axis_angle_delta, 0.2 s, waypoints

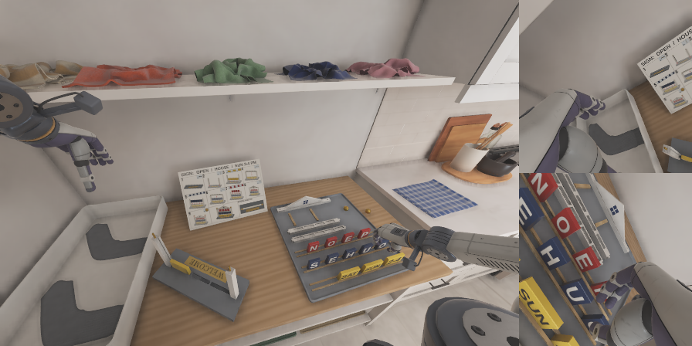R 318 -637 121, 6 -30 -95, 99 17 1, 25, tips 15 27 125, 24 66 125, 6 67 125, -10 40 66, -21 39 60. L 591 200 511, 0 0 -100, -100 0 0, 96, tips 15 12 123, 21 -106 124, 4 -106 125, -13 -107 122, -28 -104 102. Base. Head -22 35. Camera 131 -32 748, 76 -30 -57, -37 -93 0

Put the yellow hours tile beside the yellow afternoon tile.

right position: -2.3 -4.2 -2.7; rotation: -0.04 0.02 -1.00 11.0; gripper: 2.5; index: 0.0 0.0 0.0; middle: 0.0 0.1 0.0; ring: 0.0 0.0 0.0; little: 0.0 0.0 -0.1
left position: 0.0 0.0 -0.1
base: 0.0 0.0 0.0
